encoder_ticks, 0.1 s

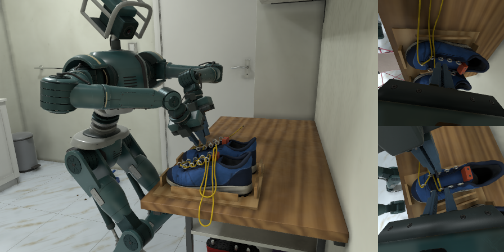R joints 92 61 -101 118 -85 45 -42, 448 -137 118, 25 56 -79, 96 -1 29, 18. L joints 87 11 -88 103 64 -81 1, 444 -74 130, 38 -20 -90, 92 -1 38, 4. Torso joints 311. Base. Camera 802 -1015 435, -39 88 -27, 92 40 -3
3094,2741,902,3386,1077,2556,1571,18,3036,2172,1043,3222,2780,1126,2059,4,311,0,0,2048

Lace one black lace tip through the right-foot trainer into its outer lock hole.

3128,2694,893,3386,1034,2621,1677,18,2998,2239,1050,3284,2716,1217,2047,0,311,0,0,2048
